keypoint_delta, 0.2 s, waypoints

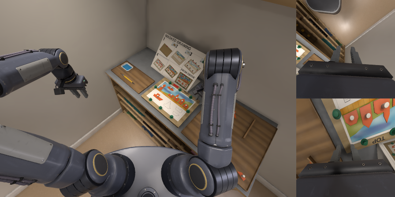R 352 698 451, 0 100 0, -47 0 88, 29. L -336 496 353, 0 100 0, -100 0 0, 30. Base. Head 0 56. Camera 768, 0 83 56, 100 0 0

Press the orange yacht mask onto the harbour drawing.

R555502487498499499502499501 L500500500 B500500500 E500500
